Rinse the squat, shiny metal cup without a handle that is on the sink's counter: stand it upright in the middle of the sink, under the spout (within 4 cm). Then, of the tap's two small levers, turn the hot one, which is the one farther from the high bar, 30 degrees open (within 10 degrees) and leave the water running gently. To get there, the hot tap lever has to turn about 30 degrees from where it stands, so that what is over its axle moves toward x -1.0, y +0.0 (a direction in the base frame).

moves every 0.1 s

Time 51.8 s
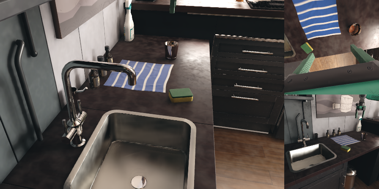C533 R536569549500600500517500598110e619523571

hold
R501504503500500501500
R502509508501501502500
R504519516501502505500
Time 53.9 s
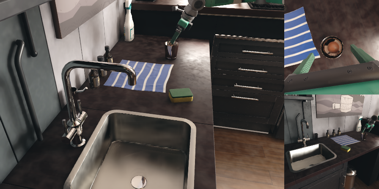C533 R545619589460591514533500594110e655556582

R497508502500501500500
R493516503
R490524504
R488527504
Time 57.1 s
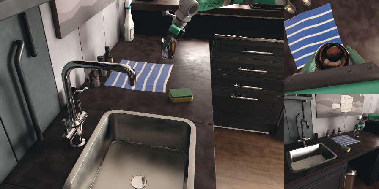C533 R530616552460591514533499594081e634556578

R487498450e470502489
R487500450e469502487
R489500454500499500500e472502487
R492500466e478501489
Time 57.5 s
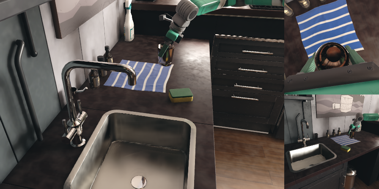C533 R525616531460591514532499595081e620557573

R495500478e487502493
R498499490e495502497
Re498499499
hold
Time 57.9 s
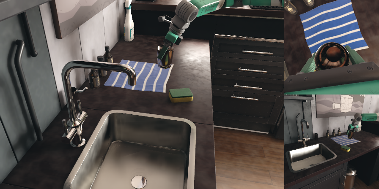C533 R524616527460591514532499595081e617557571

hold
hold
B503500506
B508500517
B514499530
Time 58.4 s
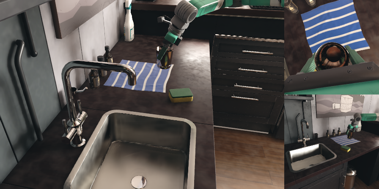C533 R522616525460591513530499595081e614557570

B520499541
B526498551
B530496560
B533495566
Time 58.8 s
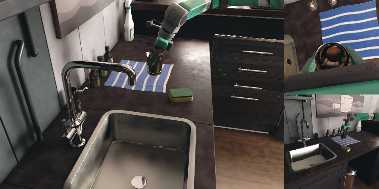C533 R508616506458591507516499599081e592557565

B536493571
B538490576
B537488577
R500500500499500500500 B536487576
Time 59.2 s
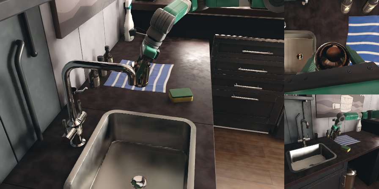C533 R493616478458591498493499600081e562557554

B534485573
B530484569
B526484562
B522485554
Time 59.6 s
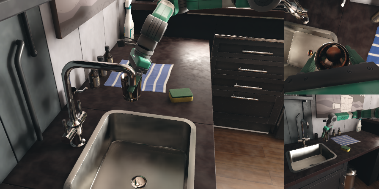C533 R486616452459591488472500596081e538557541

B517487544
B513490534
B508494521
B503497510
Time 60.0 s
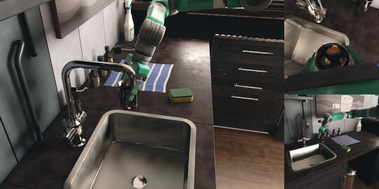C533 R485616440461591484462500593081e527557534

hold
hold
hold
hold
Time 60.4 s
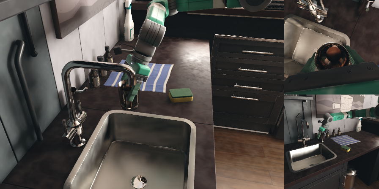C533 R485616439461591484462500592081e527557534

R501505495
R502512488
R504521477
R505528469
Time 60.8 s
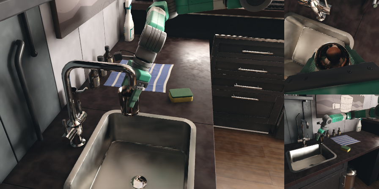C533 R486622434461591484462500592081e526561528

R506533463e496518464
R506535462e497516461
R506537461e500519460
R507538463e503521461
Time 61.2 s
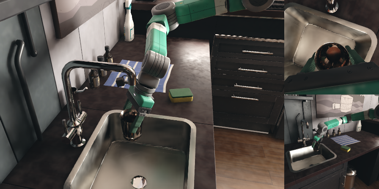C533 R489637418461591484462500592081e525569512

R507539465e506521462
R506541467e509521462
R505545471e511521464
R504547476e513521467
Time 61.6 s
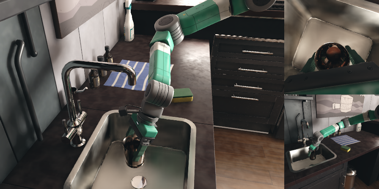C533 R491656404461591484462500592081e529578495

R503542484e513519475
R502536490e512517481
R501525496e508512489
R500514499
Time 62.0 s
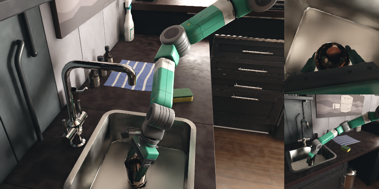C533 R492671399461591484462500592081e534585486

R500506500
hold
hold
hold
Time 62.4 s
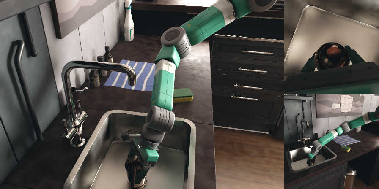C533 R492673399461591484462500592081e534586486

R499500500500500500529
hold
hold
hold
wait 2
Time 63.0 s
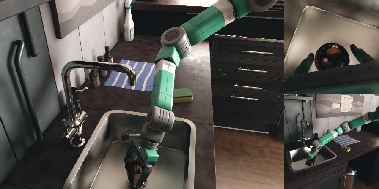C533 R492673399461591484462500592110e534586486

R501493500
R501484500
R500472501498499504500
R498463501496499508500e490487519
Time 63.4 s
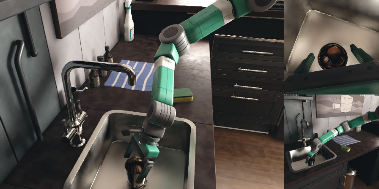C533 R492666399459589482461500592110e532584489

R495461501494499512500e490486519
R490461499493499515485
R485464500493498517500
R479466501493498517460
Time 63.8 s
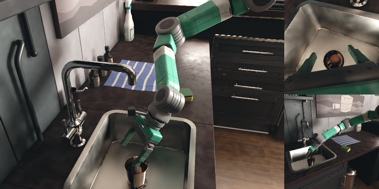C533 R488649399442577473459501591095e529579497

R473467502492499516470e496493515
R469468503492499516462e496493514
R465467503492498517500e497495513
R463467504493498517480e499497513
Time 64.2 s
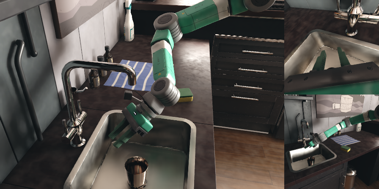C533 R475635400426557464457502590035e527576504

R462465505493498517500e499497512
R464465505492498517500e500499511
R470466506492498516500e501501511
R477469506493499514500e501502510
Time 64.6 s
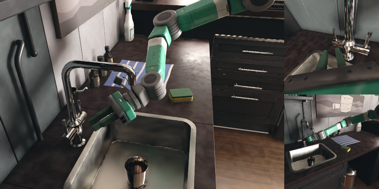C533 R460620402416533457454501589023e527575509

R485476505495499511500
R492484503497499508500
R498493501
hold
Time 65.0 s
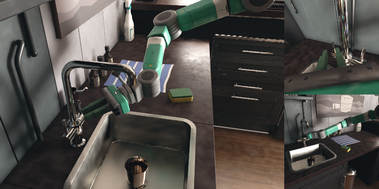C533 R456612403414521454453500588023e527576511

hold
hold
R497501499
R493502498500501500500
R488503496
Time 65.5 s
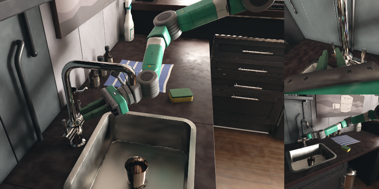C533 R454613403413521455454500589023e527576510

R484505494499502500500
R480506492e500500481
R478506490500501500500e499497478
R478504490500501500500e500498478
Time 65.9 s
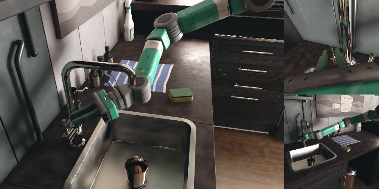C533 R446615400412521456455500589023e527576502

R481504491500501500500e501500479
R487504494e501500484
R491502496
hold
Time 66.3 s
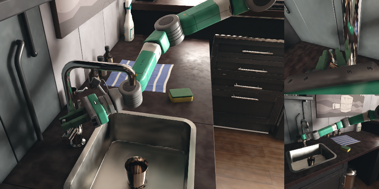C533 R440616397412520457456500590023e528576495

hold
R500501500
R500501500500500500477
hold
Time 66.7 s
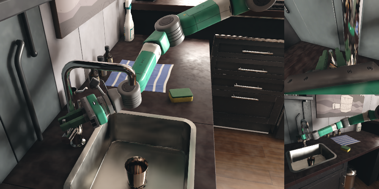C533 R439617396412521457456500590017e528576495

hold
hold
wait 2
R501500500501500503500
R503499500502500507500
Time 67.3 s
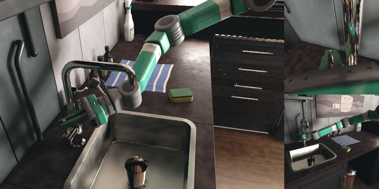C533 R440617396412519457456499590010e528577494

R505499499503501512500
R507499499503501515500
R508500498504500517500
R508500498504500517500
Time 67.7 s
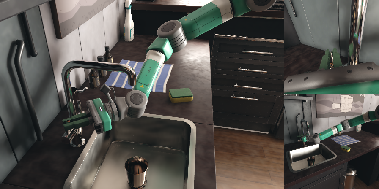C533 R443616396409501458458486590010e531582492

R508501499504500517500
R507502499504501516500e506506486
R506502499504501513500
R504501499503501508500
